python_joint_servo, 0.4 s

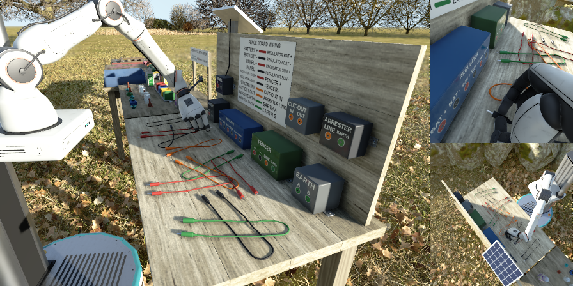R joints -46 56 82 148 -68 4, 640 350 29, 38 12 -92, 21 -98 -4, 0, tips 24 53 154, 26 78 157, 9 64 88, -14 62 78, -32 60 71. Torso joints 591. Base. Camera 587 -822 495, 7 91 -42, 100 -8 0
arm.servo_j([-0.797, 0.983, 1.423, 2.589, -1.193, 0.076])
arm.gripper.move(0.000)
arm.move_thumb(0.024, 0.053, 0.154)
arm.move_index(0.026, 0.078, 0.157)
arm.move_middle(0.009, 0.064, 0.088)
arm.move_ring(-0.014, 0.062, 0.078)
arm.move_little(-0.032, 0.060, 0.071)
torso.move(0.591)
base.move(0.000, 0.000, 0.000)

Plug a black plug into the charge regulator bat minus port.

arm.servo_j([-0.764, 1.018, 1.342, 2.599, -1.177, -0.097])
arm.move_thumb(0.027, 0.064, 0.148)
arm.move_index(0.028, 0.068, 0.151)
arm.move_middle(0.009, 0.065, 0.088)
arm.move_ring(-0.015, 0.062, 0.078)
arm.move_little(-0.031, 0.060, 0.072)
